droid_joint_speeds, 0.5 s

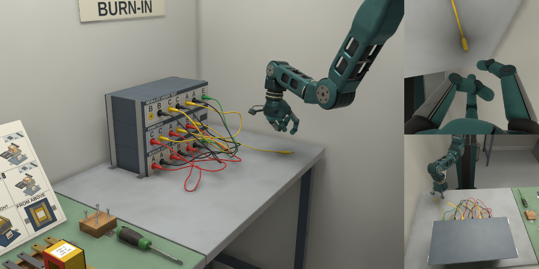R joints 27 20 82 8 -104 82, 429 -247 948, -16 -50 -85, -25 -81 53, 30, tips 0 30 106, 18 10 152, -17 10 152. Torso joints 836. Base. Camera -133 1079 1441, 55 -77 -34, -82 -58 -1

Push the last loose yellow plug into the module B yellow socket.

[0.13, 0.26, -0.65, 0.18, 0.56, 0.78, 0.80, 0.000, 0.000, 0.000, 0.000, 0.000, 0.000, 0.000, 0.000, 0.000, 0.000, 0.000, 0.000, 0.000]
